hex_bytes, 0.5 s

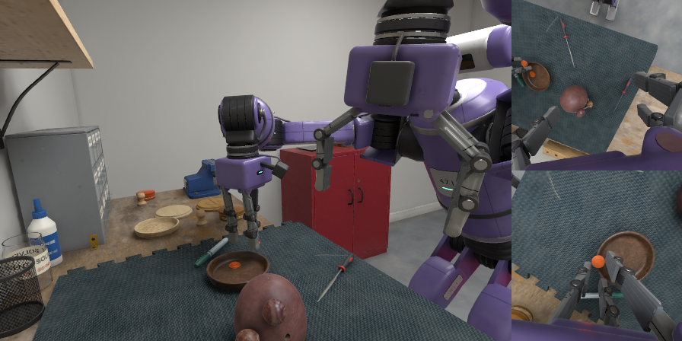R -29 254 578, 1 100 1, -62 1 -78, 21. L 136 112 320, -8 99 10, 81 13 -58, 128. Camera 327, -1 20 98, 100 5 0

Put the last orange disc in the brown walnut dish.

8FFA2C9198008007FFE087FF8028008008007FF004
